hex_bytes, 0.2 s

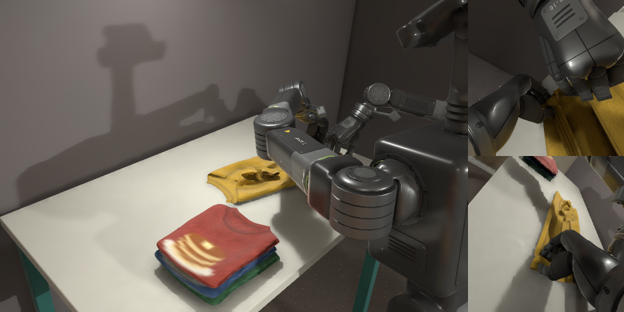R 342 611 1098, -2 100 -1, -90 -2 -43, 18, tips 15 28 124, 21 61 126, 4 62 126, -13 63 122, -28 64 109. L 280 610 1198, 2 100 1, -81 2 -59, 17, tips 15 -30 125, 21 -61 126, 4 -62 125, -12 -62 122, -28 -63 109. Base. Camera 629, 1 48 88, 100 -3 0

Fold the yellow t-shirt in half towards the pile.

80381980C800800800E8C7FF82D8017FF7C68028007CB8018007CA8017FF7D380080280D7FF800800800F057FF7D380280183A80280082C80080082C8007FE83A800800800800
